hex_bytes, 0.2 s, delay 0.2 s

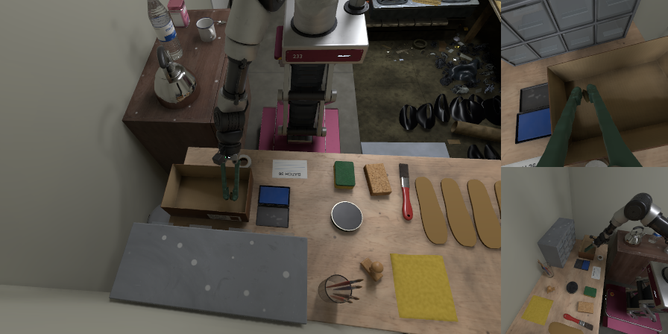R -144 786 320, -10 80 -59, -99 -1 15, 11. Camera 860, -9 88 47, 100 10 0

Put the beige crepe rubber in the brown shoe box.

7C97FF8537EA7F57FEA61
